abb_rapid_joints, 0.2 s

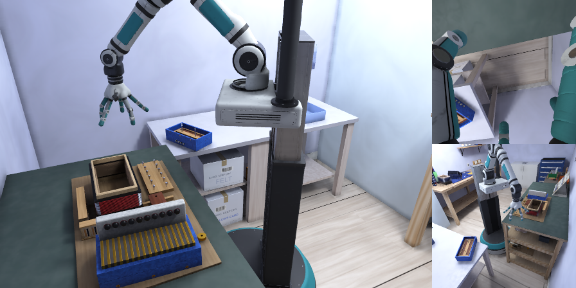R joints 2 35 103 -1 42 34, 597 -25 1007, 0 -1 -100, 81 -59 1, 152, tips 0 -84 147, 113 -37 129, 49 68 147, -50 68 146, -108 -35 133. Torso joints 800. Base. Camera 49 1211 1510, 10 -89 -44, -99 -11 -1
MoveAbsJ [2.4,35.2,102.6,-1.2,42.1,34.5], vmax, fine, tool0;
g_MoveTo 152.1;
Set_thumb [0.0,-83.8,146.8];
Set_index [113.0,-36.9,129.0];
Set_middle [49.3,68.2,146.9];
Set_ring [-49.5,68.0,146.3];
Set_little [-108.2,-35.3,133.4];
Set_torso [800.3];
Set_base [0.0,0.0,0.0];

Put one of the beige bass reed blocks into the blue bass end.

MoveAbsJ [-4.4,34.0,103.9,-0.1,41.9,28.8], vmax, fine, tool0;
g_MoveTo 151.9;
Set_thumb [0.0,-83.5,146.9];
Set_index [113.3,-37.1,128.8];
Set_middle [49.9,68.8,146.7];
Set_ring [-49.7,68.0,146.2];
Set_little [-112.2,-36.3,129.4];
Set_base [0.0,0.3,0.0];
